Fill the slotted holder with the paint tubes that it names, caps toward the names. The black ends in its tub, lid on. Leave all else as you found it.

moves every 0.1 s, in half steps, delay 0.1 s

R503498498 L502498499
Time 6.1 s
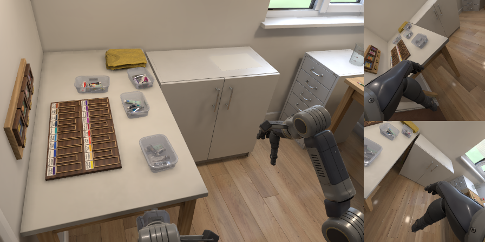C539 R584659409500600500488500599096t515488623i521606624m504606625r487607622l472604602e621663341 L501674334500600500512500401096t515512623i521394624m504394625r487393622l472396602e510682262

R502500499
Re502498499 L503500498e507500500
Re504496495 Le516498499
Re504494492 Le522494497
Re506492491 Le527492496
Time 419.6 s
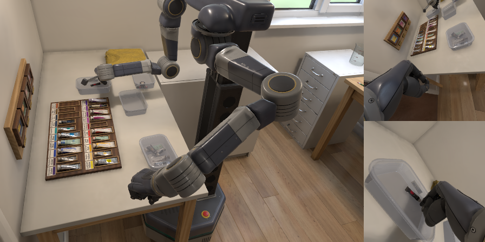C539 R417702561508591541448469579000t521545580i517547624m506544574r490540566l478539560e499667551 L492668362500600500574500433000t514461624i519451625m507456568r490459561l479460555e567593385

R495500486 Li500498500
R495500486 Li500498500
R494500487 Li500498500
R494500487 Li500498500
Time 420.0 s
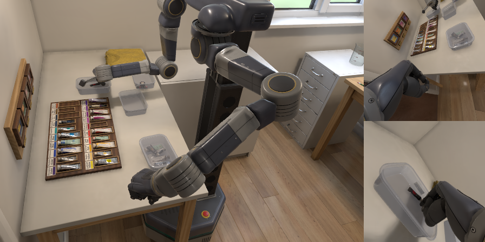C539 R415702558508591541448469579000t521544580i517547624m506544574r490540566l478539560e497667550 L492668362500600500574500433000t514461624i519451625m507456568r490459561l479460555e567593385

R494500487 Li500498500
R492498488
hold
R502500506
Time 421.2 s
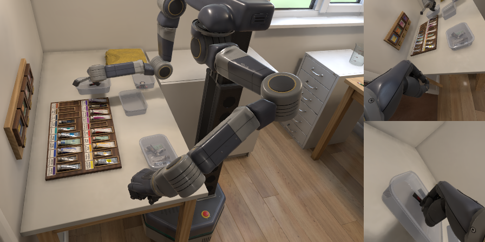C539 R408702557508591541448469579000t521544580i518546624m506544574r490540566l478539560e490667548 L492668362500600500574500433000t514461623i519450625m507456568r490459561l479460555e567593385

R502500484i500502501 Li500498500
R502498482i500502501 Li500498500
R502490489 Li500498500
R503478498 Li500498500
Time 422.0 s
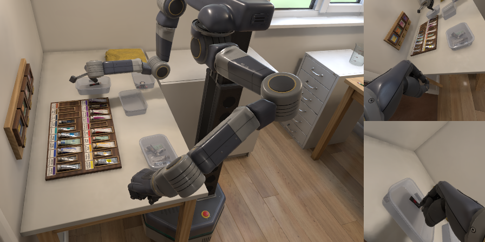C539 R408690553507591541448469579000t521544580i518548625m506544574r490540566l478539560e487666546 L492668362500600500574500433000t514461623i519450625m507456568r490459561l479460555e567593385

R502480503 Li500498500
Li500498500
Li500498500
R499500503 Li500498500
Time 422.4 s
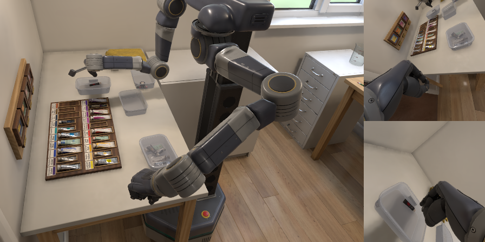C539 R408687553508591541448469579000t521544580i518548625m506544574r490540566l478539560e487666546 L492668362500600500574500433000t514461623i519450625m507456568r490459561l479460555e567593385

Li500498500
Li500498500
Li500498500
Rt500500505i499506502 Li500498500
Rt499495523i498519504 Li500498500
Rt496475541i497539503 Lt501496499i500498500
Rt495452537i498548498l501500500 Li500498500
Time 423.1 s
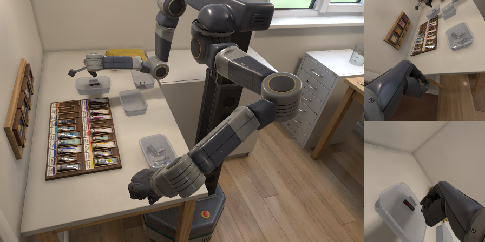C539 R408687553508591541448469579000t520544588i517554626m506544574r490540566l478539560e486666546 L492668362500600500574500433000t514461623i519450625m507456568r490459561l479460555e567593385

Rt496450519 Li500498500
Li500498500
Ri500512496 Li500498500
Li500498500
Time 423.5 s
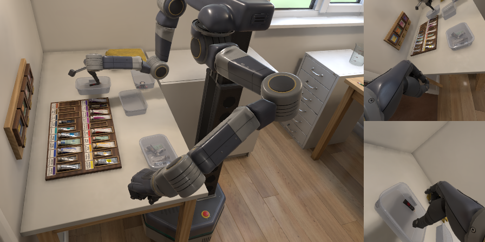C539 R408687553508591541448469579062t515493624i515597626m506544574r490540566l478539560e486666546 L492668362500600500574500433000t514461624i519450625m507456568r490459561l479460555e567593385

Rt500498500 Li500498500
Rt500498500 Li500498500
Li500498500
Li500498500
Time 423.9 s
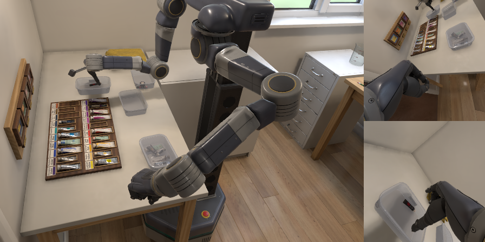C539 R408687553508591541448469579070t515488623i515601625m506544574r490540566l478539560e486666546 L492668362500600500574500433000t514461624i519450625m507456568r490459561l479460555e567593385

R501498502t500504501i500496500 Li500498500
R501490502497504499500t500513501i500489500 Li500498500
R501482502494510502500t499516501 Li500498500
R499484503488524503500t499513500 Li500498500
R499490506482536505500t500512500i500492499 Li500498500
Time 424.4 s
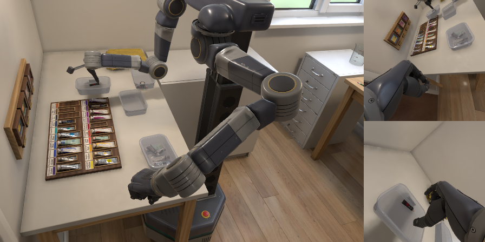C539 R408684553509592537453471583050t515502624i515590626m506544574r490540566l478539560e485666545 L492668362500600500574500433000t514461624i519450625m507456568r490459561l479460555e567593385

R499494506478542507500t500513500i500488500 Li500498500
R499496506478546510500t500513500i500488500e469488468 Li500498500
R501498504478550515500t500511500i500488500e480486446 Li500498500
R503502501478554517500t500509500i500488500e485482435 Li500498500
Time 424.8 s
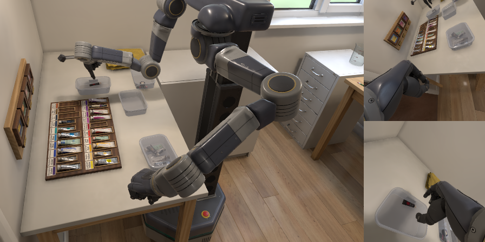C539 R408683553511598516490485598027t515518624i515576625m506544574r490540566l478539560e476663537 L492668362500600500574500433000t514461624i519450625m507456568r490459561l479460555e567593385

R504510502479550519500t500508500i500489500e490484449 Li500498500
R502518503482544517500t500508500i500495500e493490471 Li500498500
R502518503489532512500t500503500i500497500e494494485 Li500498500
R502512503494518506500i500499500e499496488 Li500498500
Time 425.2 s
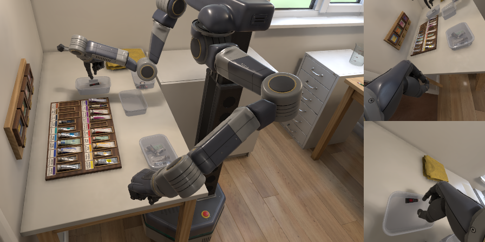C539 R408687552501600501523499597014t515527624i515567625m506544574r490540566l478539560e475661530 L492668362500600500574500433000t514461624i519450625m507456568r490459561l479460555e567593385

R502506503498508504500t501503499i501494499m500500499r500501499l501500499e502498492 Lt500497499i500498500
Rt500501500i500499500m500500501r500501500 Li500498500
Rt500505499i500495499m500500499r500500499 Li500498500
Rt500500501i499502500m500500501r500500501 Li500498500
Li500498500
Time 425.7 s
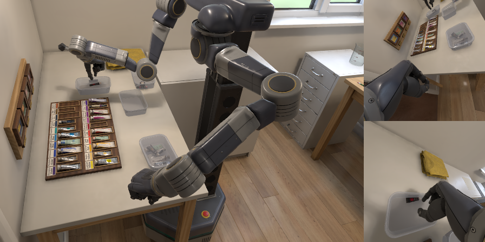C539 R408687552500600500527500596008t515530624i515562625m506543574r490540565l479539559e475660528 L492668362500600500574500433000t513461624i519450625m507456568r490459561l479460555e567593385

Rt500499500 Li500498500
Li500498500
Li500498500
Rt500498500i500502500 Li500498500
R502492503502496499500t500497500i500503500 Li500498500
R503482505503492498500 Li500498500
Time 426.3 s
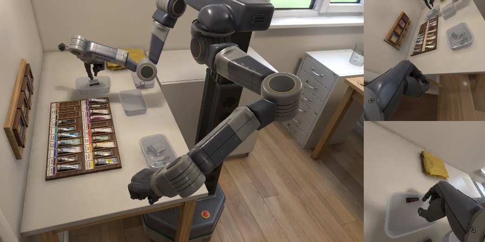C539 R408687552500600500526500596012t515528624i515566625m506544575r490540566l479539559e475660529 L492668362500600500574500433000t513461624i519450625m507456568r490459561l479460555e567593385

R509480510509480499500e519504497 Li500498500
R518486517518466498500 Li500498500
R525492522525454498500 Li500498500
R530498526529446500500 Li500498500
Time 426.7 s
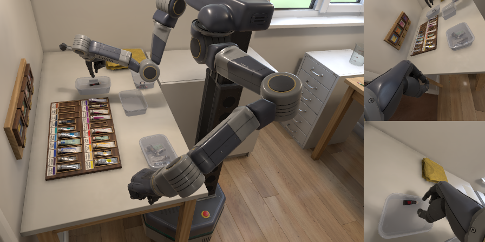C539 R410684554501599510507490599015t515526624i515568625m506544575r490540566l479539559e483664532 L492668362500600500574500433000t513461624i519450625m507456568r490459561l479460555e567593385

R530508526527446504500 Li500498500
R528518524523452506500 Li500498500
R520520518518466505500 Li500498500
R509516510509482503500 Li500498500
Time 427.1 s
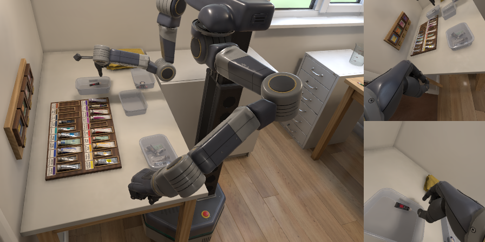C539 R415685560492596527474472592015t515526624i515568625m506544575r490540566l479539559e497667546 L493668362500600500574500433000t513461624i519450625m507456568r490459561l479460555e567593385

R503510505504492502500 Li500498500
Li500498500
Li500498500
Li500498500
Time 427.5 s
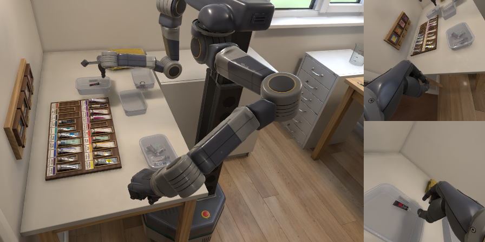C539 R416688561488594531466467588015t515526624i515568625m506544575r490540566l479539559e502667552 L492668362500600500574500433000t513461624i519450625m507456568r490459561l479460555e567593385

Li500498500
Li500498500
Li500498500
Li500498500
Li500498500
Rt508503501i500504501m500500502 Li500498500
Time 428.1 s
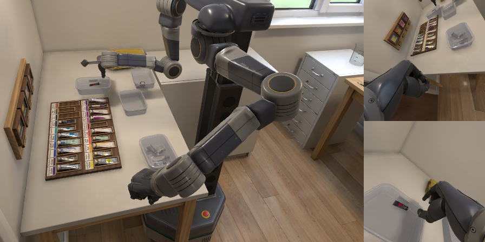C539 R416688561488595530466467588015t515526624i515568625m506544575r490540566l479539559e502667552 L492668362500600500574500433000t513461624i519450625m507456568r490459561l479460555e567593385

Rt533519496i500526499m499504522r500497508l500500502 Li500498500
Rt549538482i505556488m496540549r498515541l499502519 Li500498500
Rt542554465i507560479m496591536r493562552l490528543 Li500498500
Rt513558456i509547474m498599506r493597526l480571532 Li500498500
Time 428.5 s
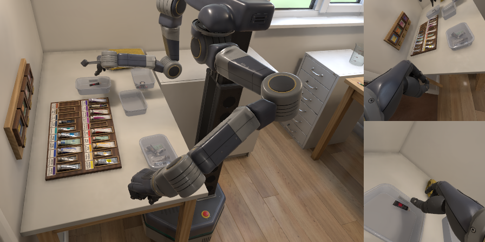C539 R416688561488595530466467588026t565560609i519619616m502583625r488555609l478542582e502667552 L492668362500600500574500433000t513461624i519450625m507456568r490459561l479460555e567593385

Rt492544465i508523482m502566482r495589490l482577507 Li500498500
Rt495519482l487552486 Li500498500
Rt496504497i500497504m501501498l499516490 Li500498500
Rt498489509i493471522m500471515r500491507l500502498 Li500498500
